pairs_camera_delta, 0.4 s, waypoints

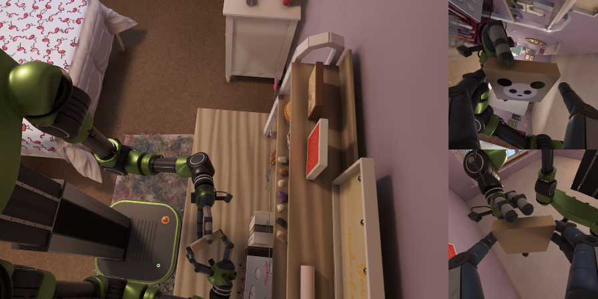R -53 278 962, -39 -88 -29, -85 46 -27, 84, tips 0 -49 145, 12 51 146, -12 51 146. L -52 256 940, 5 97 -24, 17 -25 -95, 118, tips 0 68 146, 12 -67 147, -12 -67 146. Camera 1539, 0 -35 -94

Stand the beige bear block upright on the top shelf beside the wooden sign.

R: position x=+0 y=+0 z=+0 grip=-15 thumb thumb_x=+0 thumb_y=+29 thumb_z=-4 index index_x=+0 index_y=-26 index_z=-1 middle middle_x=+0 middle_y=-26 middle_z=-2 | L: position x=+0 y=+0 z=+0 grip=-11 thumb thumb_x=+0 thumb_y=-5 thumb_z=+0 index index_x=+0 index_y=+6 index_z=+0 middle middle_x=+0 middle_y=+6 middle_z=+0
